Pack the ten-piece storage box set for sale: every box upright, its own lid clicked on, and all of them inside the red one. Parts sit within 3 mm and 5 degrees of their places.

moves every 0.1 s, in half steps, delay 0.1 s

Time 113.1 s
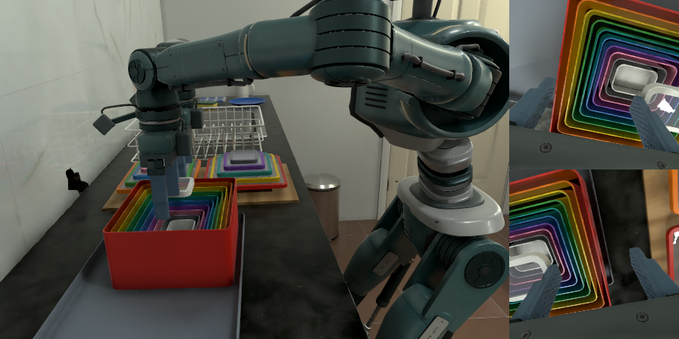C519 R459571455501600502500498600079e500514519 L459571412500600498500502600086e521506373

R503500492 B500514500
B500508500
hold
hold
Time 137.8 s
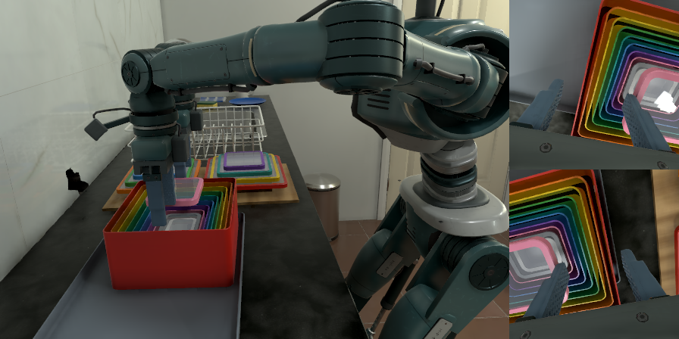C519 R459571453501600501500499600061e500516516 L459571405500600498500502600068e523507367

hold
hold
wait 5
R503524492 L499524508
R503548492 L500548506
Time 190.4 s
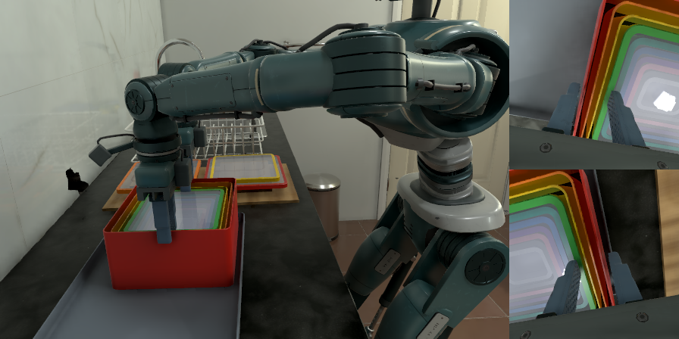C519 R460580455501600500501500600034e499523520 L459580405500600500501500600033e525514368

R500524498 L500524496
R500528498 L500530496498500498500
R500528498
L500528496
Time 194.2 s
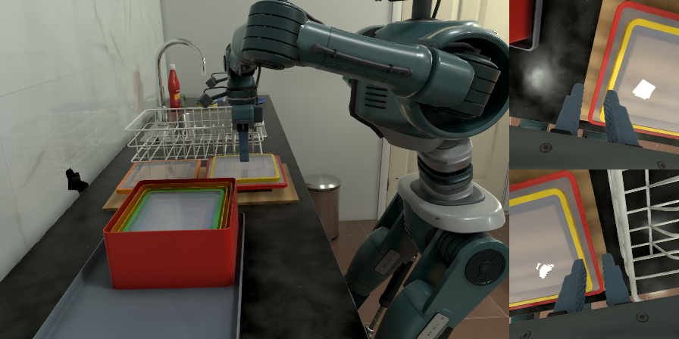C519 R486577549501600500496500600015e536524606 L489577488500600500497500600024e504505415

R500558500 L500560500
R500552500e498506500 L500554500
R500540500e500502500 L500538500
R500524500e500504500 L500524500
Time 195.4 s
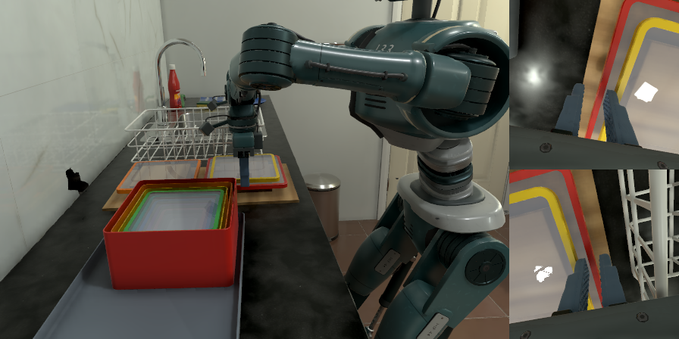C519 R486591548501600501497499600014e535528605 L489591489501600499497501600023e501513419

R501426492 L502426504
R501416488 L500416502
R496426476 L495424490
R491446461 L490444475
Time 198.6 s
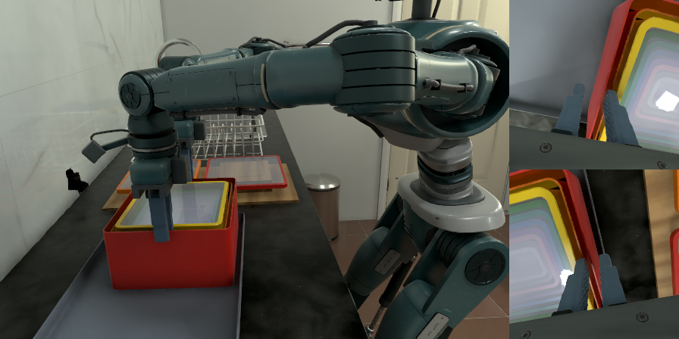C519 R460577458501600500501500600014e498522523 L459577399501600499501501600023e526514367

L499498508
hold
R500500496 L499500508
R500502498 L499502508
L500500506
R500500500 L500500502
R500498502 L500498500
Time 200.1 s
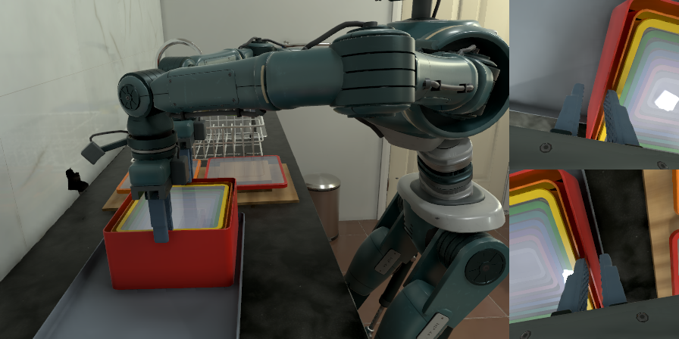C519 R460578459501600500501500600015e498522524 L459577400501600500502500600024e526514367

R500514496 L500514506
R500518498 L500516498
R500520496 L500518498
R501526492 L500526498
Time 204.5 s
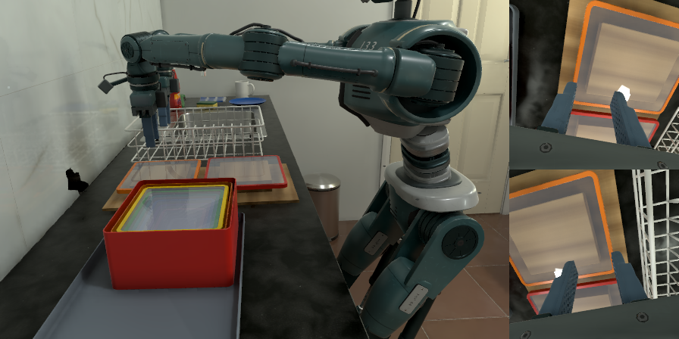C519 R433566539501600492497508600040e498518580 L435566496500599511497489599040e500514452

hold
hold
hold
hold
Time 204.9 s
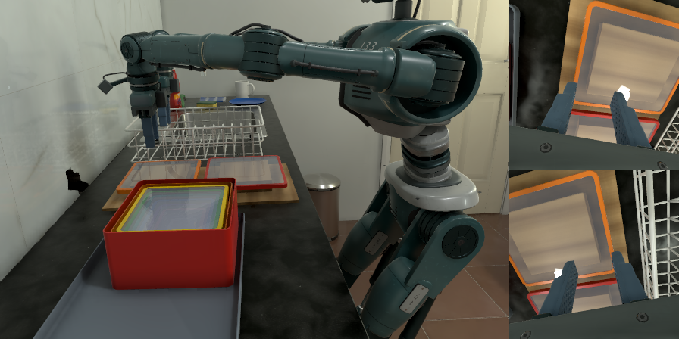C519 R433566539501600492497508600040e498518580 L435566495500599511497489599040e500514452

hold
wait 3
R496518496500498500516 L496518496
R490538493 L492536493
R492554493 L492552495
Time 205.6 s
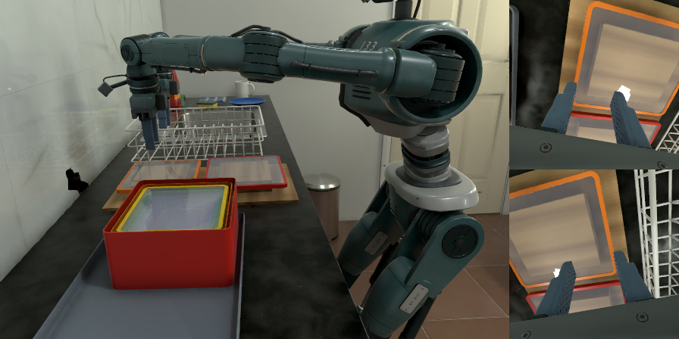C519 R433569538501600492496508600049e498519579 L434569495500599511497489599040e500515452

R496560496 L496560498500498502500
R500562500 L500564500
R500562500 L500562500500500500500
R498562500 L500560500
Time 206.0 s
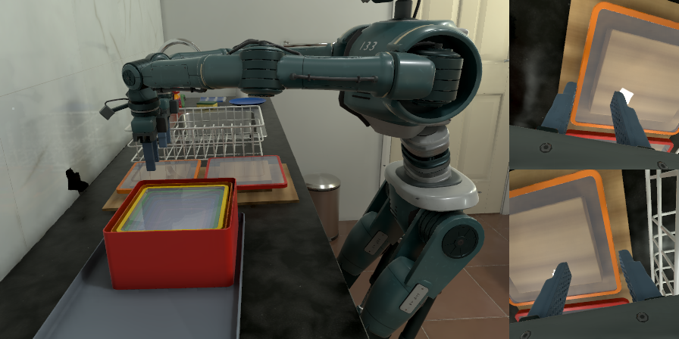C519 R432582538501600492496508600056e498525578 L434582494500599511497489599040e499522451

R500558500 L500558500
R500542500 L500544500
R500526500 L500526502
R500512498 L500510504
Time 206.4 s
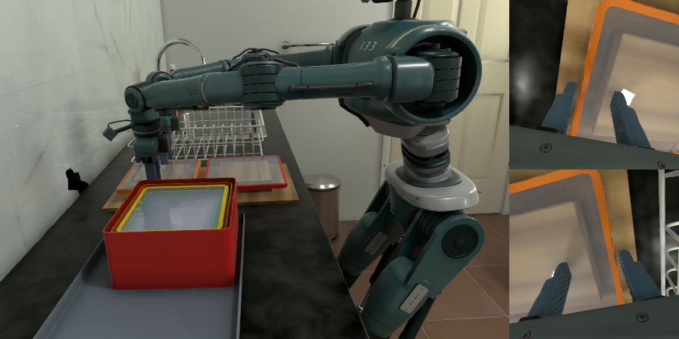C519 R432593538501600492496508600056e498531577 L433593494500599511497489599040e499528453

R500502494 L500504506
R501498490 L499500508
R499500490 L499500508
hold
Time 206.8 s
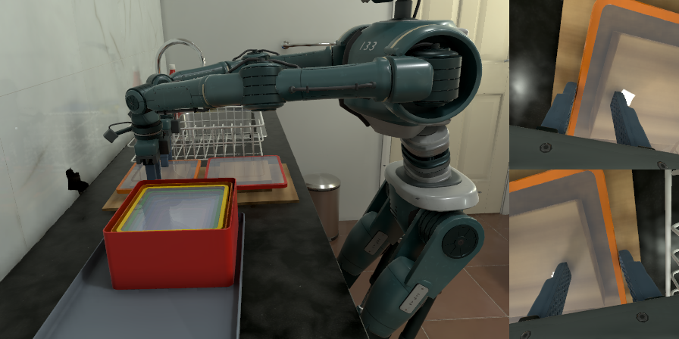C519 R432594537501600493496507600056e498532577 L433594495500599510497490599040e499529454

hold
R502476494 L502476506
R502450494 L502450506
R500424494 L502424506
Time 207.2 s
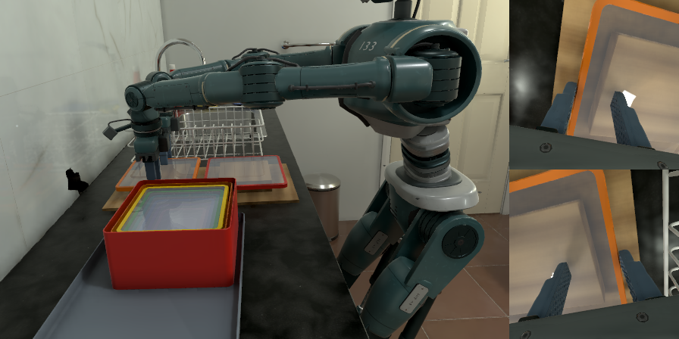C519 R432591537501600493496507600056e498531576 L433591495500600510497490599040e499528455

R503410492 L504410506
R505418486 L506418500
R509436479 L509434491
R515456463 L514456475
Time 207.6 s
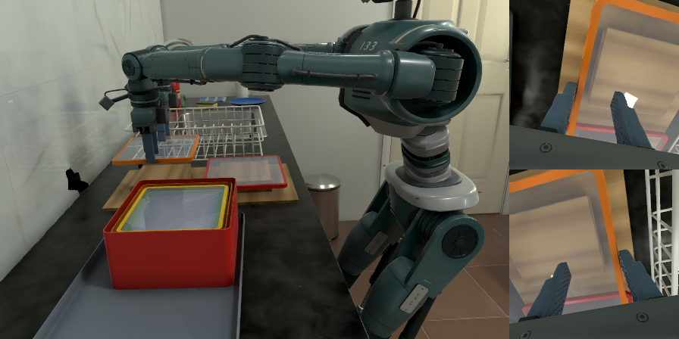C519 R432574536501600493496507600056e497523577 L434574494499600510497490599040e499519452

R522474445 L521474459
R531488424498500500500 L530486438502502500500
R540494410 L535494424
R542498405498502500500 L538498416502502498500
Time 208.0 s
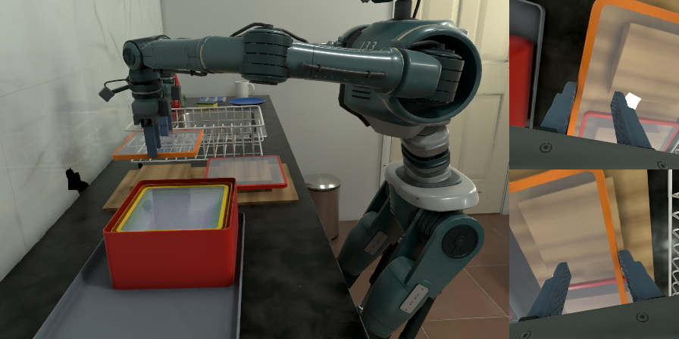C519 R438569524501600493497507600056e497520574 L439569482499600510497490599041e501514438

R543498403 L540498416502502498500
R543498401 L540498414502504500500
R545498401496500500500 L540498414e542490417
R545498403496502500500 L540498416
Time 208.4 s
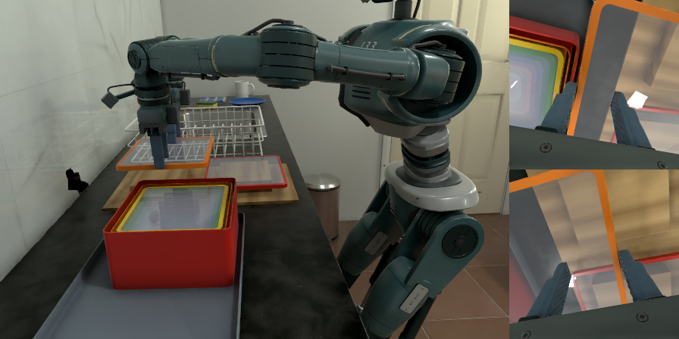C519 R447569504501600493498507600057e497520565 L447569463499600510499490599041e508513416

R545498403 L540496418502502498500
R543498403498502500500 L540498418502504498500
R540500406 L537500422
R533504426 L530504440
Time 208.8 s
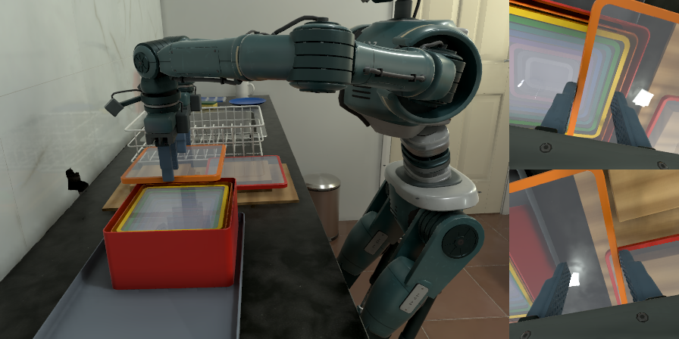C519 R456569485501600493500507600057e497519553 L455569443500599510500490599041e518512400

R521508449 L521508463502502500500
R512506473 L509506487
R505502486
L502498506
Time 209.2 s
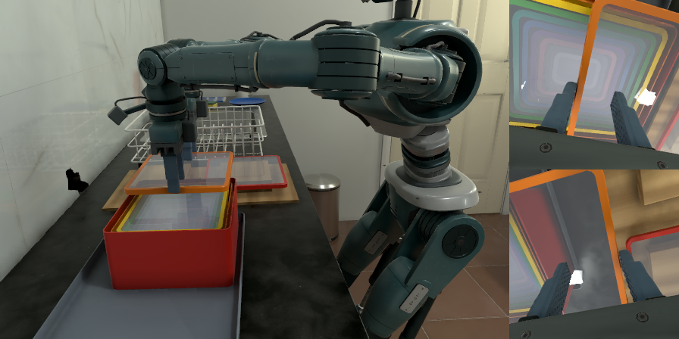C519 R459571477500600493500507600057e499520545 L459570435500599510501490599041e524514393

hold
B500501500
B500504500
B500511500
B500518500
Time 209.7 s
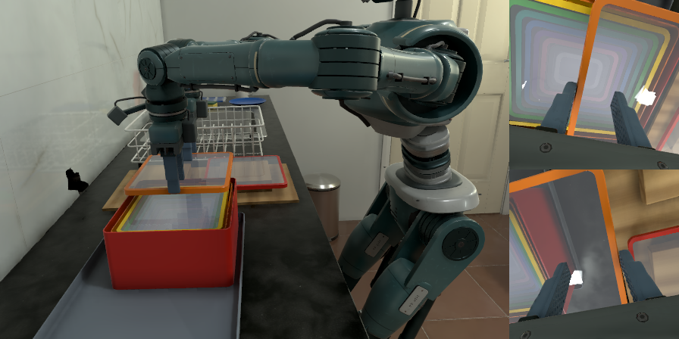C519 R459571476500600493500507600057e499520544 L459570434500600510501490600041e524514392

B500525500
B500529500
B500531500
B500531500
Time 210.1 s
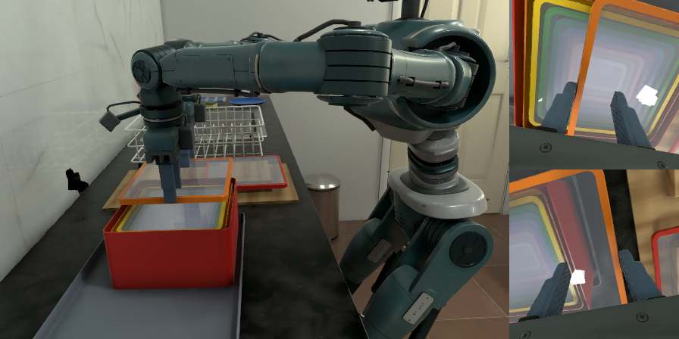C519 R460571462500600493500507600057e499520530 L459570421500600510501490600041e525514379

B500530500
B499527500
B499521500
B500515500
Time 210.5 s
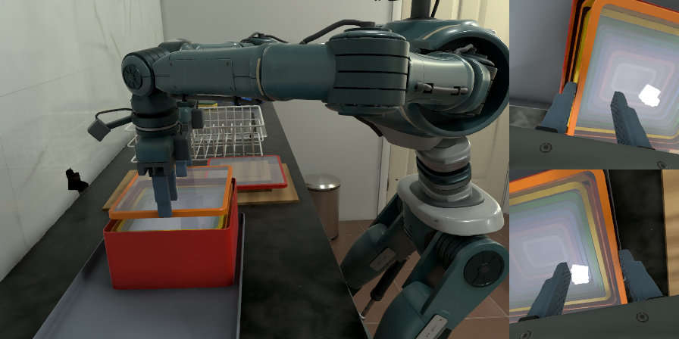C519 R460571451501600493500507600057e500520521 L460571410500600510501490600041e525514369

B500508501
hold
hold
hold
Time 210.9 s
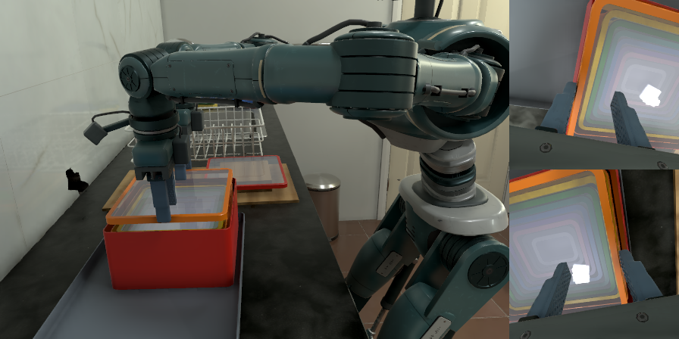C519 R460571448500600493500507600057e500520516 L460570407500600510501490600041e526514365

hold
hold
hold
hold
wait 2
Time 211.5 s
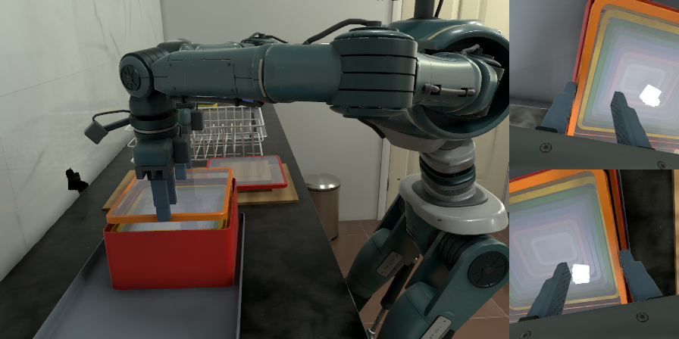C519 R460571448500600493500507600057e500520516 L460570407500600510501490600041e526514365

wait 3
R502506504 L499504516502502500500
R503512512498502500500 L498512524
R501516510 L498514524
R502514504 L499514516502502500500
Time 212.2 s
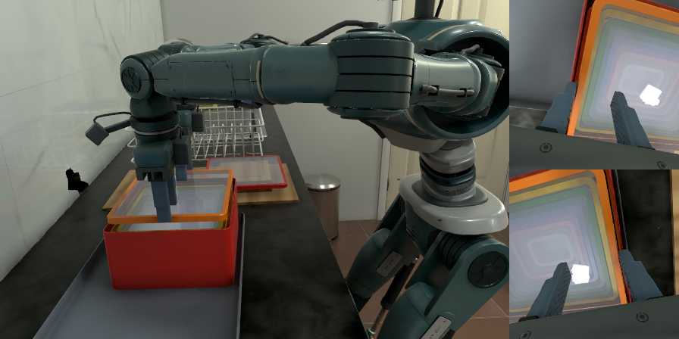C519 R460572450500600493501507600057e499520519 L460572409500600510501490600041e525514366

R502512498 L499512510
R502510496 L502510506
hold
hold
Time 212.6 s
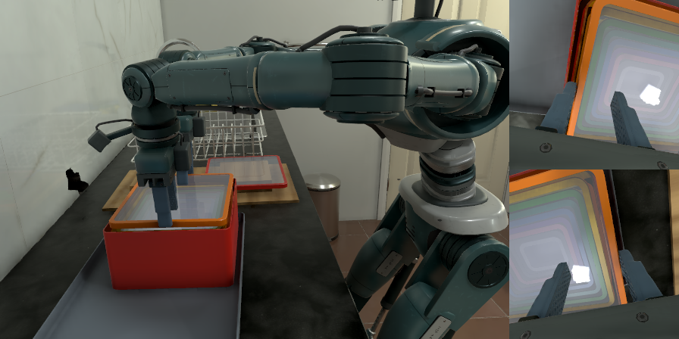C519 R460575451500600493501507600056e499522520 L459575410500600510502490599041e524515366

R500504496 L500500506
hold
R500502494 L500498506
R501498492 L500494502
R501496488 L500490500
R501500486 L500496498
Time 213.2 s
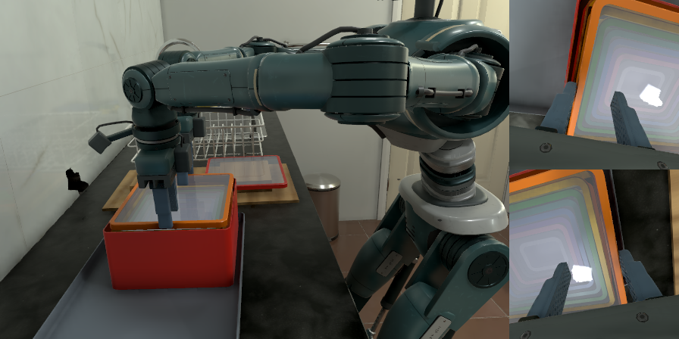C519 R460575451501600493501507600056e499522520 L460575410501599510502490599041e524515366

R501506488 L500504500
R501508490
L500500504
L500498506
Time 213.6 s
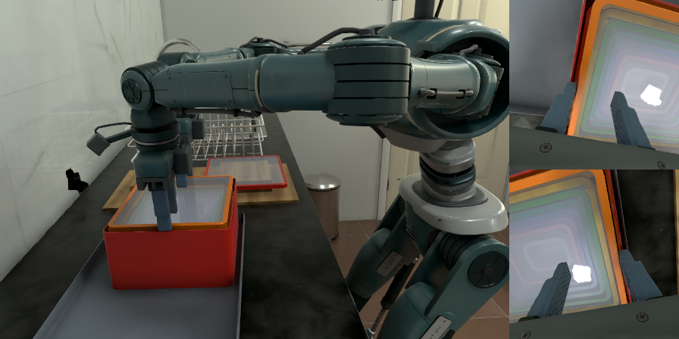C519 R460575450501600493501507600056e499522518 L459575408501600510502490600041e524516366

hold
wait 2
R502502496498500500500 L502500506
R502502498 L502500504
R502500500 L500498502
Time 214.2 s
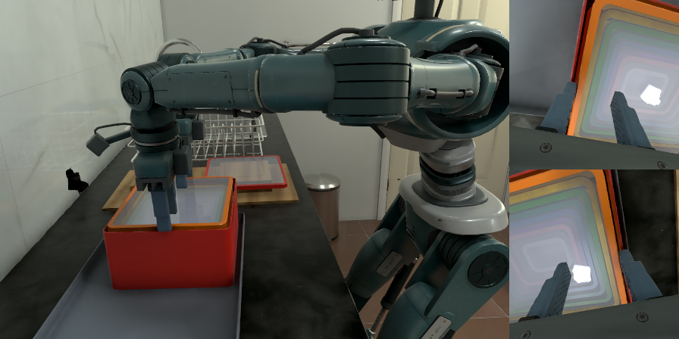C519 R460576450500600493501507600056e499522519 L459575408500600510502490600041e524516366

R502500502 L500498498
R500500504 L500498496
hold
L500500498
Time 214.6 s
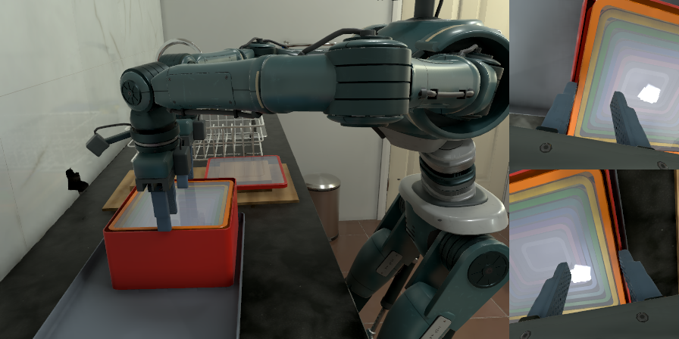C519 R460576450500600492501508600056e499522520 L459575408500599511502489599040e525516365

hold
hold
R501498484 L501500514
R500500470 L502500526500498500500
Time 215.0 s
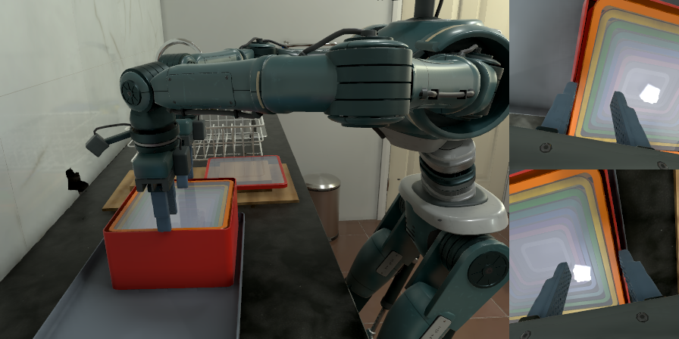C519 R460576450501600492501508600056e499522520 L459575408500599511502489599040e525516365

R502506476 L503506520
R501512492 L500512506
R498516500 L500516502
R498520500 L500520500
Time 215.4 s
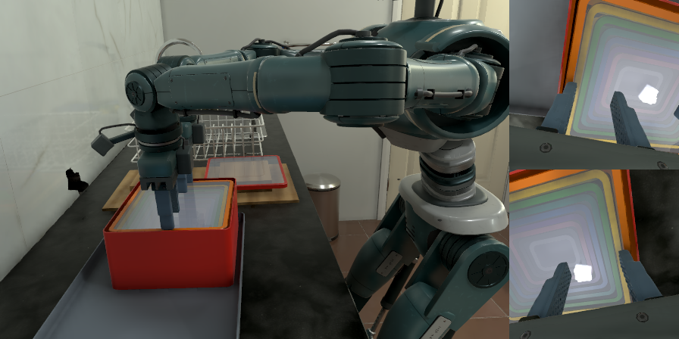C519 R461577446500600492501508600056e500523515 L460576411500599510501490599040e524516366

R498526500 L500526500
R498532500 L500532500
R498532500
hold
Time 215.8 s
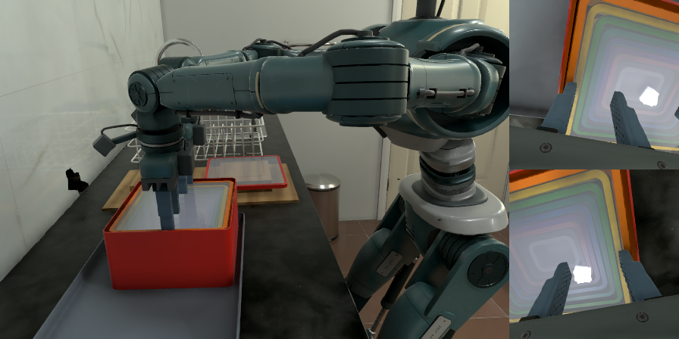C519 R461577446499600493501507600055e500523514 L460577411499600510501490600040e524516366

hold
R498506498 L500518500
R498482500 L500504502
R500456506496500498500 L502482506
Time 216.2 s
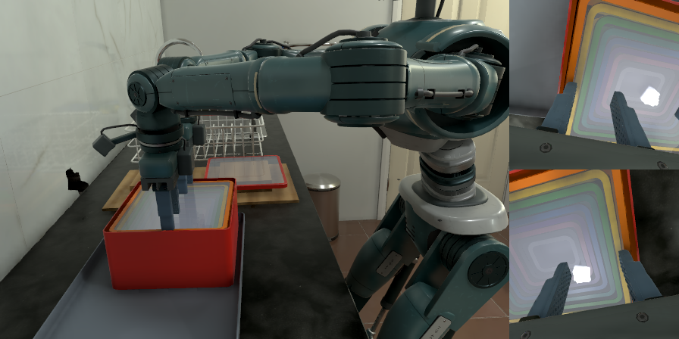C519 R461577446500600493501507600056e500523513 L460577411500600509501491600040e523516366

R505440516 L505462516
R512456533 L512462535
R516476553500498500500 L517478551
R519492577 L524492568e487484517
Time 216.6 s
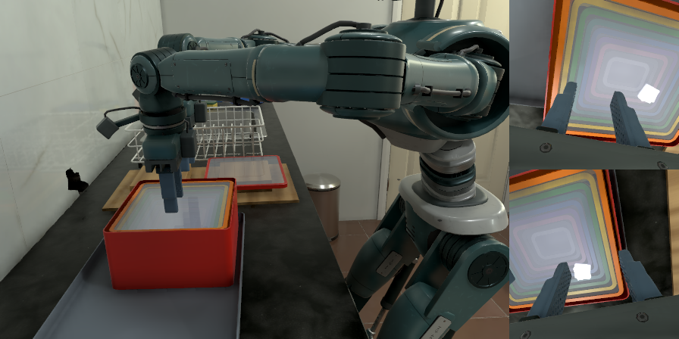C519 R463566453501600492500508600056e499518524 L462570418500599510501490599040e523514368

R524498594 L529498582500498500500
R529500602 L530498588
R531500604 L530500588
R531502604502498498500 L530500588
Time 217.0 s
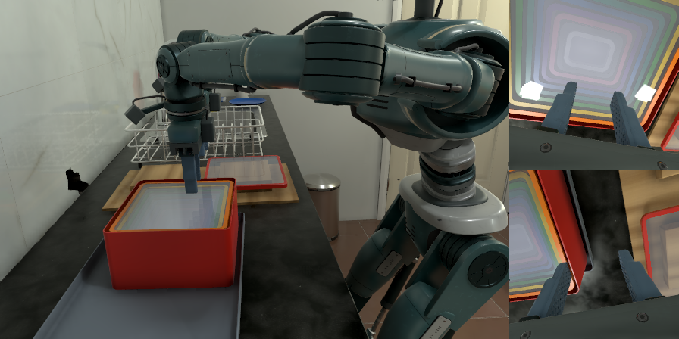C519 R468566472500600492500508600056e498517542 L468570434500599510500490599040e519511372

R529502602 L530500588502498500500
R529502604 L530500588
R529502604502498500500 L530502588e472486552
R529502604 L530502588
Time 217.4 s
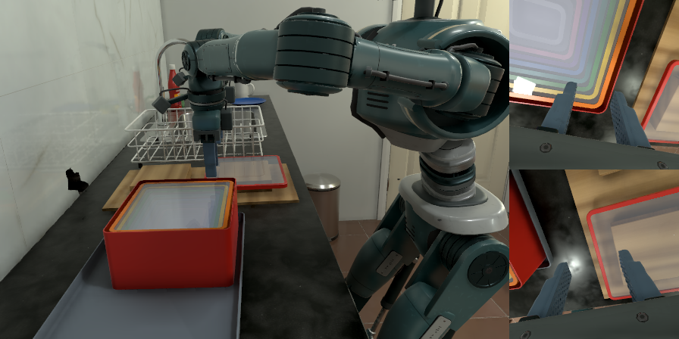C519 R474566495501600492499508600056e504518565 L475570454500599511499489599040e513510381

R529500604500498498500 L530500588500498500500
R531500604500498498500 L530498588
R529502602 L530500588
R529504602502498498500 L530502588500498500500
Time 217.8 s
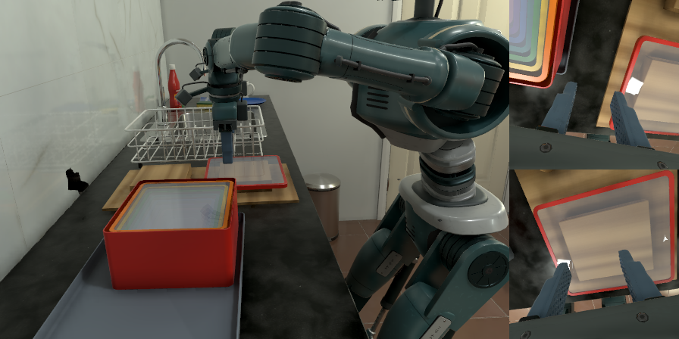C519 R481566518501600492497508600056e516520585 L481570474500599511499489599040e507507395

R528508596 L530506584
R521520576 L523520570
R514536553502500500500 L517538551
R508558531 L510554531
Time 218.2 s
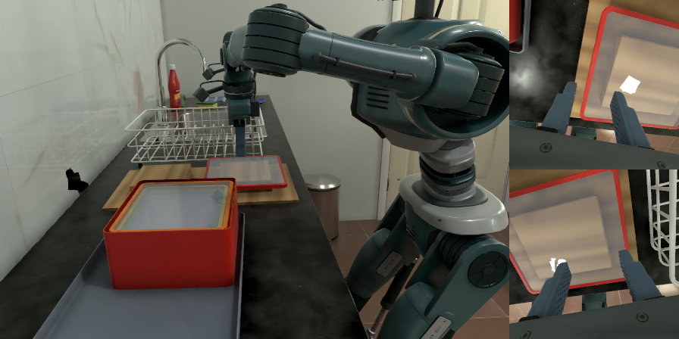C519 R486569537501600493497507600056e531523599 L487573491499599510498490599040e503507410

R503574516e515518511 L505564516502500500500
R502570506e506512502 L502556506
R500556502e502516500 L500538500
R500530500e500510500 L500518498
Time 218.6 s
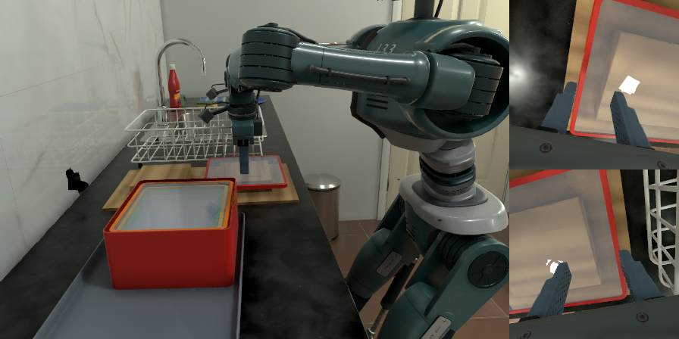C519 R487584540502600494497507600056e535526602 L489585494500599511498489599040e501513415

R500510500
hold
hold
R498520498500500500516 L500520500
R498538498500498500500 L500538500500498500500
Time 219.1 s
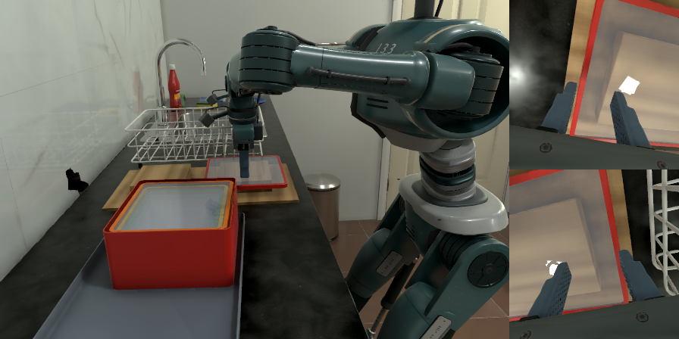C519 R487586540501600494497507600056e535528602 L489586494499599511498489599040e501514415

R498536500 L500536500
R498524500 L500524502
R500512496 L500512504
R501504492 L499504508
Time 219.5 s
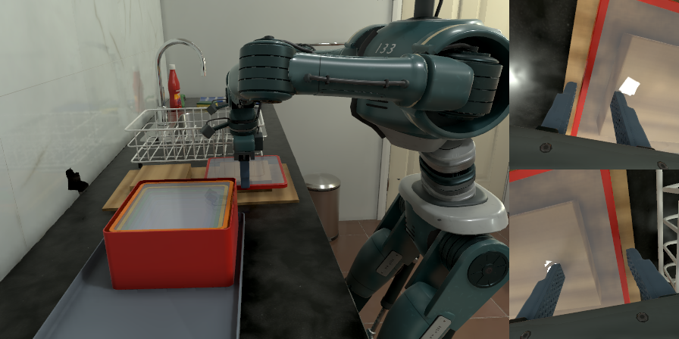C519 R487594540502600494496506600072e534530601 L489593494500599511497489599040e501518416

R501500492 L499500508
R501500492 L499500508
hold
hold
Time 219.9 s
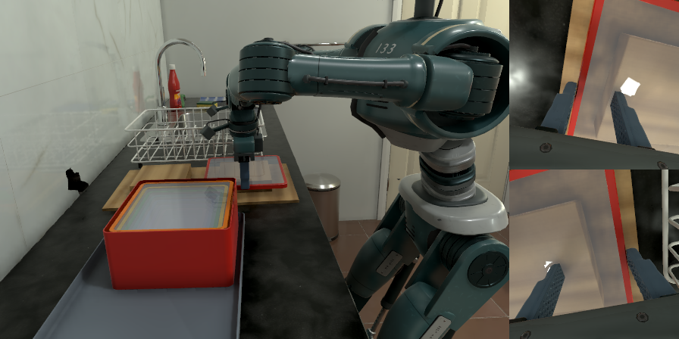C519 R487594539501600494496506600073e533531601 L489594495499599511497489599041e501519417

R500472494 L502472506
R501442492 L500442506
R501416490 L500414502
R501402484 L498400498
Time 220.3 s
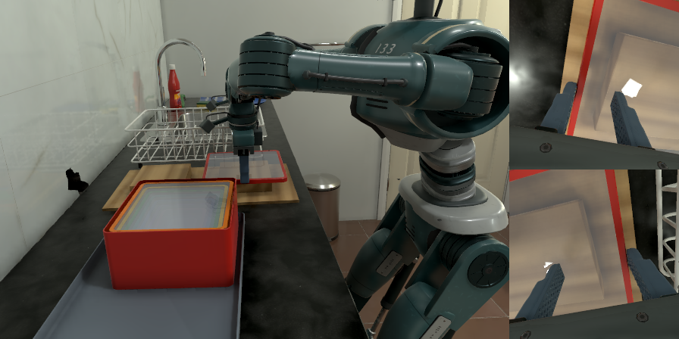C519 R486588539501600495496505600073e533529601 L488588495499600510497490599041e501516417

R494412470 L493410484502500498500
R487428451e462468471 L486426465
R481450427498500500500 L480450441e516474441
R476470408 L473468422504502500500
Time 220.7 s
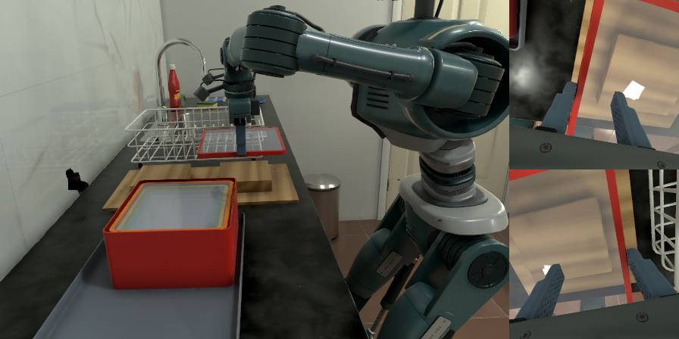C519 R485570534501600494496506600073e529523598 L487570490500600510496490599041e503507411

R473484396 L470484410
R471496392498500500500 L468496406502502500500
R469498390 L467498402
R469500388496502502500 L467498400502502500500
